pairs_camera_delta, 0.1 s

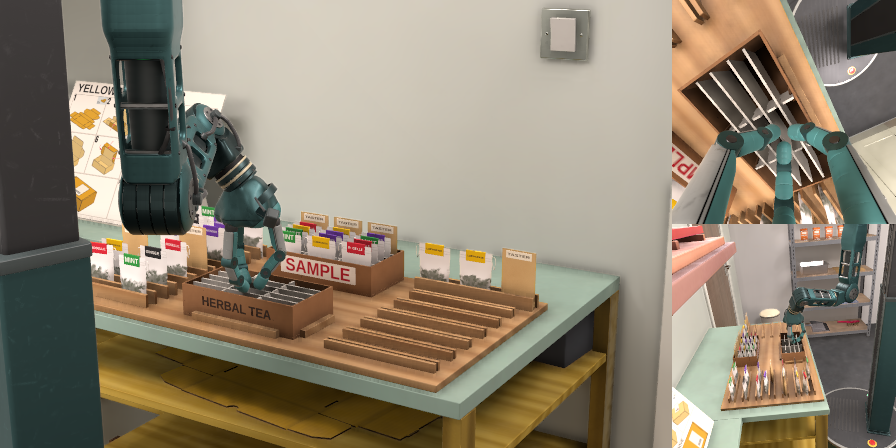R -132 86 1712, 1 96 27, -100 -1 5, 12, tips 0 -14 152, 12 7 152, -13 8 152. Base. Camera 614, -1 -96 -27

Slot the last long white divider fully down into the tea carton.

position x=+0 y=+3 z=+1 rotation rx=+0.0 ry=-0.1 rz=+0.1 grip=+1 thumb thumb_x=+0 thumb_y=+0 thumb_z=+0 index index_x=+1 index_y=+0 index_z=+1 middle middle_x=+0 middle_y=-1 middle_z=+0 | base forward=+0 left=+0 turn_left=+0.0
